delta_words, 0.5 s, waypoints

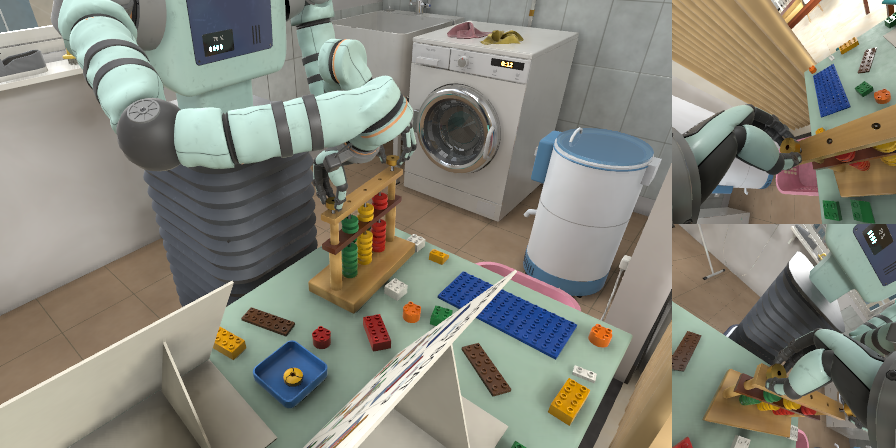R -17 382 648, 0 100 0, -58 0 81, 17, tips 13 22 105, 20 52 105, 4 52 105. L 99 381 800, 1 100 0, -97 1 23, 18, tips 14 -24 104, 20 -54 105, 5 -55 104. Base. Camera 1320, -1 55 83, 100 3 0

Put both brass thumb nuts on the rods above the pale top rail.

R right 1 down 1 tipaway 0 close 15t501527490i498489496m501485492 L right 1 up 2 tipaway 0 close 14t502478492i499511497m500511495 B500500500
